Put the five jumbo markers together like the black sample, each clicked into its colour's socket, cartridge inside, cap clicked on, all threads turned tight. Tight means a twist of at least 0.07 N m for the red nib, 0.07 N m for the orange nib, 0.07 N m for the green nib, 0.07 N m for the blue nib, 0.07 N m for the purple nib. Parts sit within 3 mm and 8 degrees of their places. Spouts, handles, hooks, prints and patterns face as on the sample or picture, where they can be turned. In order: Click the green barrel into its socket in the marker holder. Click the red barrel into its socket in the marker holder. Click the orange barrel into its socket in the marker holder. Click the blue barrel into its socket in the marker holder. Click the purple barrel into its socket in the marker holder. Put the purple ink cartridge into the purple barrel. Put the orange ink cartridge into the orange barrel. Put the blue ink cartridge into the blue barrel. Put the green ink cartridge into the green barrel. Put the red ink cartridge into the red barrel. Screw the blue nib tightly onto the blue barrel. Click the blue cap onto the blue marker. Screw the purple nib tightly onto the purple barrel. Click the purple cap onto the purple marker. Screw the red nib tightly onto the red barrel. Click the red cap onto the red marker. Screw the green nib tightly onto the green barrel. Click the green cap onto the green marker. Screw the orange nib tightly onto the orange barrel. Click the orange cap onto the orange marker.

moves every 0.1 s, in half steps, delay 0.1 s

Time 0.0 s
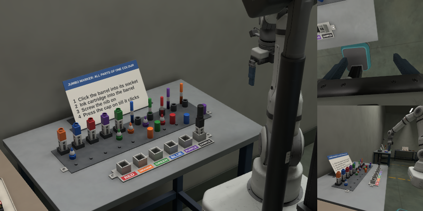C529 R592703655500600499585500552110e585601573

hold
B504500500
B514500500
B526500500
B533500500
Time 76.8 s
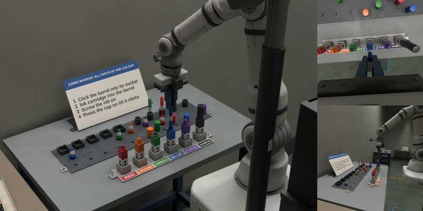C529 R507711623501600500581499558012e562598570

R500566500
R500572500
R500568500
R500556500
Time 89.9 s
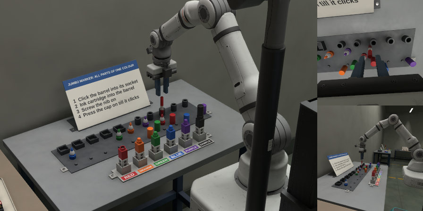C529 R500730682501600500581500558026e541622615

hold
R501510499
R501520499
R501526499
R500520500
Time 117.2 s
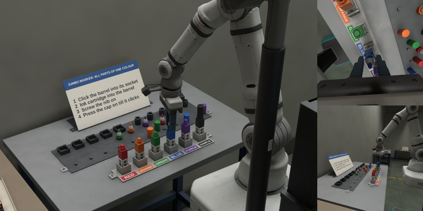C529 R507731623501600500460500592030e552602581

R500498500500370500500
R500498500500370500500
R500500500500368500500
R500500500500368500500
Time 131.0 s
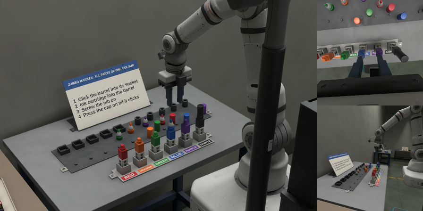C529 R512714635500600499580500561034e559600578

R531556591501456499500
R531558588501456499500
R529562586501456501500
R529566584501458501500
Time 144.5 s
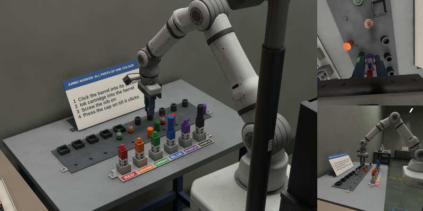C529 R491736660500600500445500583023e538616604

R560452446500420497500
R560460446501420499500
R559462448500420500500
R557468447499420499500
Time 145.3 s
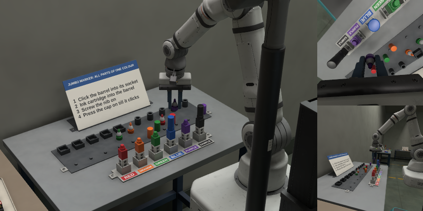C529 R514722638500600500401500488023e558601581

R535516467500450500500
R520524481499470499500
R510522493499486499500
R503512497
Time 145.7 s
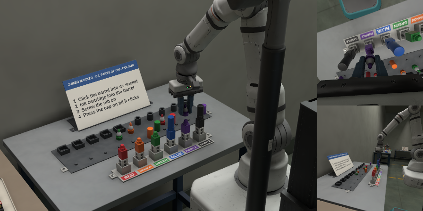C529 R521725633501600500409500458023e560600579

hold
hold
R500500500
hold
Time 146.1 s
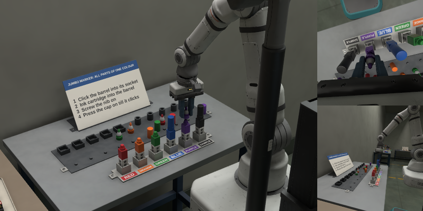C529 R521726632501600500409500458023e560600580

R500506500
R500514500
R499522499
R499522499
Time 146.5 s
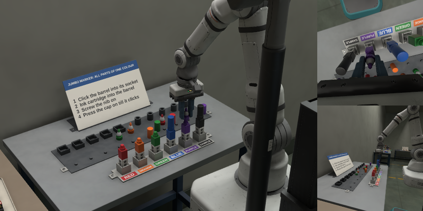C529 R521728632501600499409500458023e559601581

R500518500
R500512500
R500508500
hold
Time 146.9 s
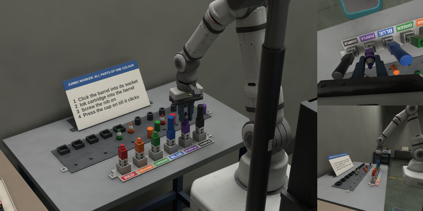C529 R521731632501600499409500458023e557602583

hold
hold
hold
R500504500500546500500
R500504500500592500500
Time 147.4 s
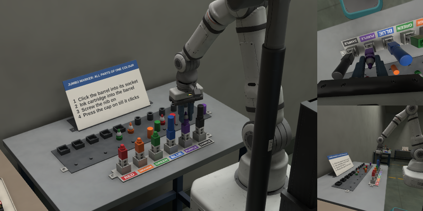C529 R521731632501600500409500459023e557602583

R500504500500620500500
R500504500500622500500
R500504500501624501500
R500504500501624501500
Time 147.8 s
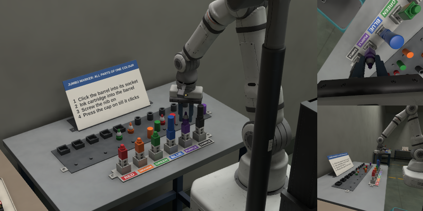C529 R521731632501600500407501537023e557602583

R500504500500624500500
R500504500499622501500
R500504500501622501500
R500504500501624501500
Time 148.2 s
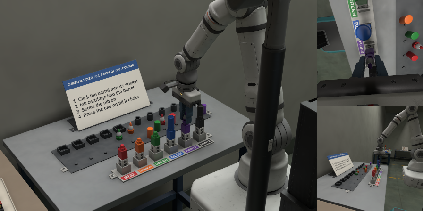C529 R521731632501600500465501594023e557602583

R500504500500624500500
R499504501499624501500
R499504501500624500500
R500504500500624500500
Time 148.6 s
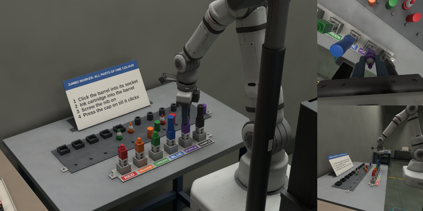C529 R521731632501600500547500588023e557602583

R500504500500622500500
R500504500501622501500
R500504500500624500500
R500504500500624500500
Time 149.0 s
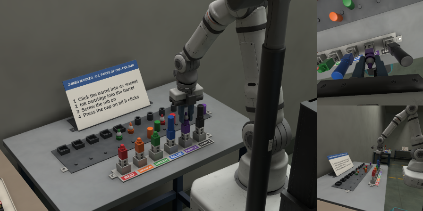C529 R521731632501600500597499524023e557602583

R500504500500624500500
R500504500501624501500
R500504500501624501500
R499504501500622500500
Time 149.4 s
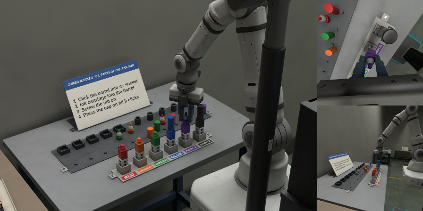C529 R521731632501600500582499443023e557602583

R499504501499622501500
R499504501501624501500
R500504500501624501500
R500504500501624501500
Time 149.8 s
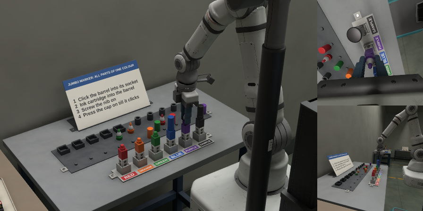C529 R521731632501600500512499401023e557602583

R499504501501624501500
R499504501500616500500
R499504501500576500500
hold
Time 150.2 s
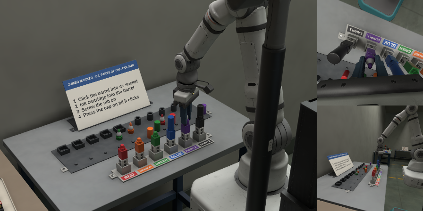C529 R521731632501600499437500422023e557602583

hold
R500504500500502500500
hold
hold
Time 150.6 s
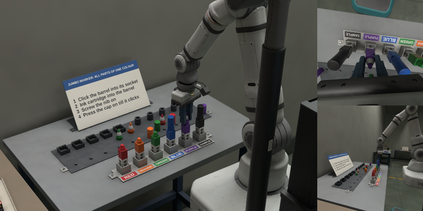C529 R521731632501600499433500426023e557602583

R500500500
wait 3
R500500500500500500510
R500500500500500500507
hold
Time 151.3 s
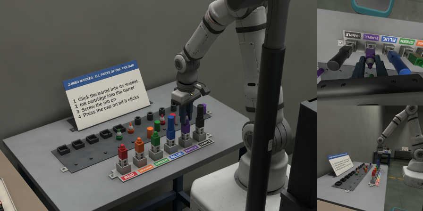C529 R521731632501600499433500426024e557602583

hold
R500500500500482500500
R500498500500436500500
R500498500500394500500
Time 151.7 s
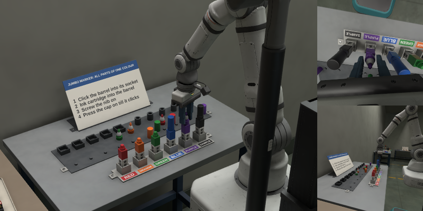C529 R521731632501600499446500416030e557602583

R500498500500374500500
R500500500500370500500
R500500500500370500500
R500500500500370500500
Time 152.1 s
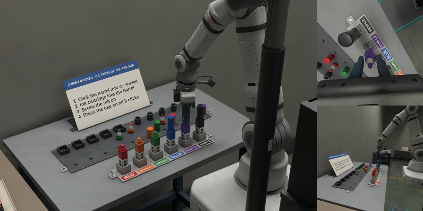C529 R521731632501600500531499405030e557602583

R500500500500370500500
R500500500500370500500
R500500500500370500500
R500500500500370500500
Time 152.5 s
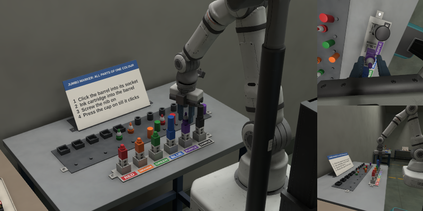C529 R521731632501600500589499454030e557602583

R500500500500370500500
R500500500500370500500
R500498500500370500500
R500498500500370500500
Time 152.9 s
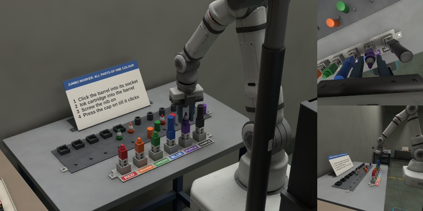C529 R521731632500600500586500551030e557602583

R500500500500370500500
R500500500501370499500
R500500500501370499500
R500500500500370500500
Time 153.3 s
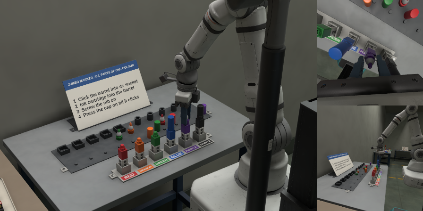C529 R521731632501600500514500599030e557602583

R500500500500370500500
R500500500500370500500
R500500500500370500500
R500500500500370500500
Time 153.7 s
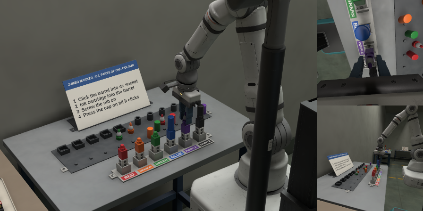C529 R521731632500600500440500580030e557602583

R500500500500370500500
R501498499501388499486
R501498499501434499500
R500500500
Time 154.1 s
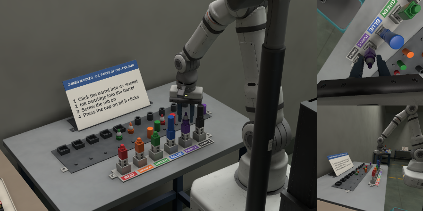C529 R521731632501600500401501511029e557602583

hold
hold
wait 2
R500500500499500501504
hold
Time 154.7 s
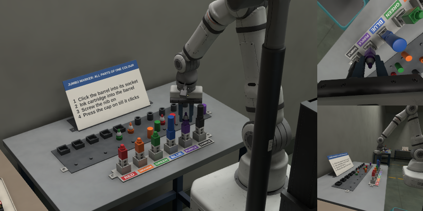C529 R521731632501600500400501507023e557602583

hold
hold
hold
R499502501500550500500
R499502501500600500500
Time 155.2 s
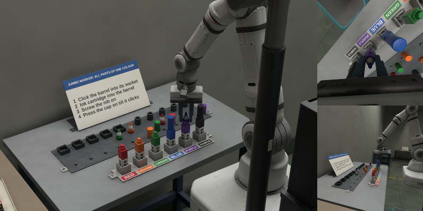C529 R521731632501600500400501509023e557602583

R500502500501628501500
R500504500501630501500
R500504500500632500500
R499504501500632500500
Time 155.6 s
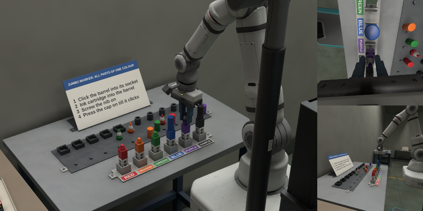C529 R521731632501600500441500581023e557602583

R499504501500632500500
R500504500501630501500
R500504500501630501500
R500504500501632501500
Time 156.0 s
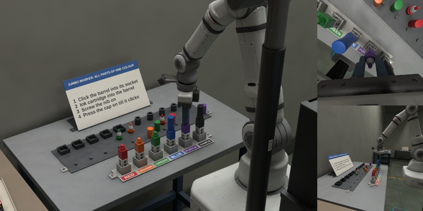C529 R521731632501600500537500593023e557602583

R500504500500632500500
R500504500500632500500
R500504500500630500500
R500504500500630500500
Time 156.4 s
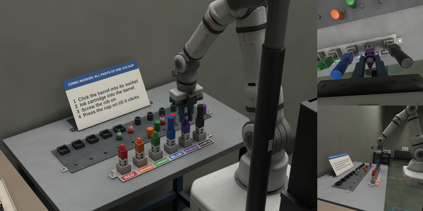C529 R521731632501600500596499528023e557602583

R500504500500632500500
R500504500500632500500
R500504500501632501500
R499504501501630501500
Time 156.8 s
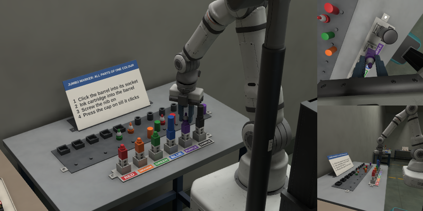C529 R521731632501600500582499442023e557602583

R499504501500632500500
R499504501499632501500
R499504501501632501500
R500504500501630501500
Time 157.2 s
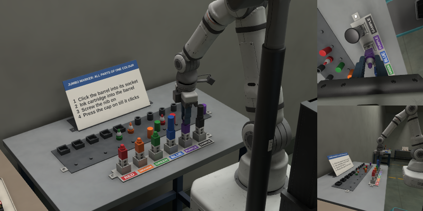C529 R521731632501600499506499400023e557602583

R500504500501630501500
R500504500501624501500
R499504501500582500500
R499504501500536500500
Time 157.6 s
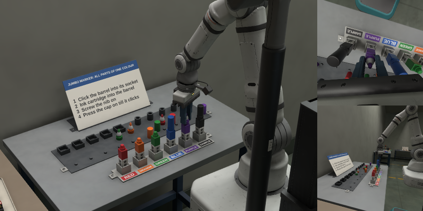C529 R521731632500600500434500425023e557602583

hold
hold
R500500500500500500500
hold
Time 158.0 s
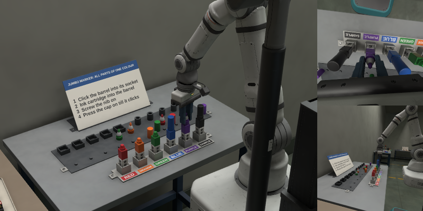C529 R521731632501600500431500427023e557602583

hold
hold
R500500500500500500510
R500500500500500500507
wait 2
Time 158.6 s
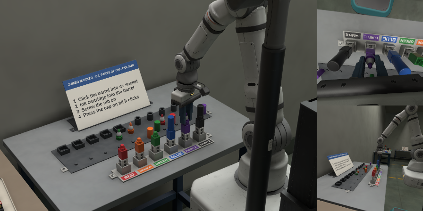C529 R521731632501600500431500427025e557602583

R500500500500496500500
R500500500500458500500
R500500500500412500500
R500500500500380500500
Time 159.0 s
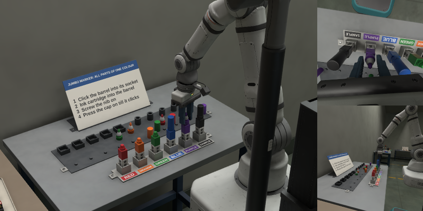C529 R521731632501600500446500416030e557602583

R500500500500372500500
R500500500500370500500
R500500500500370500500
R500500500500368500500
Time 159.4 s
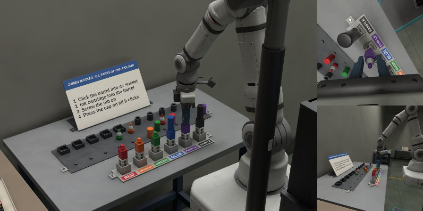C529 R521731632501600500530499405030e557602583

R500500500500368500500
R500500500500370500500
R500500500500370500500
R500500500500370500500
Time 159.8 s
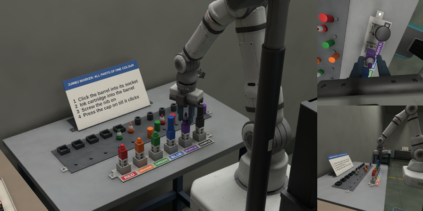C529 R521731632501600500589499454030e557602583

R500500500500370500500
R500498500500370500500
R500498500500370500500
R500500500500370500500
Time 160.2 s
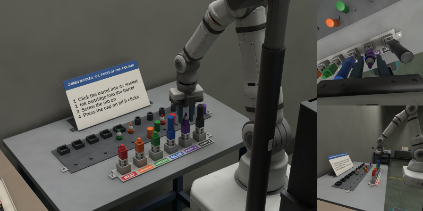C529 R521731632500600500591500541030e557602583

R500500500501370499500
R500500500501370499500
R500500500500370500500
R500500500500370500500
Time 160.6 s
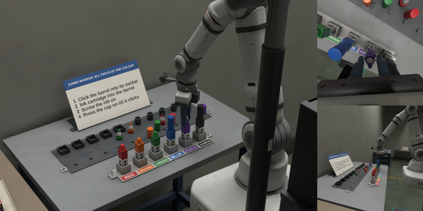C529 R521731632501600500525500597030e557602583

R500500500500370500500
R500500500500368500500
R500500500500372500486
R500500500500410500500
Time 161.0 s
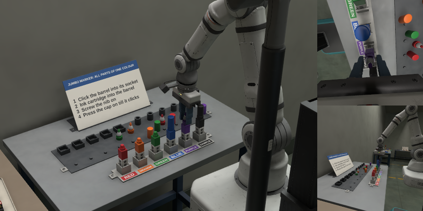C529 R521731632500600500440501580030e557602583

R501498499500458500500
hold
R500498500500504500500
R500500500500542500500
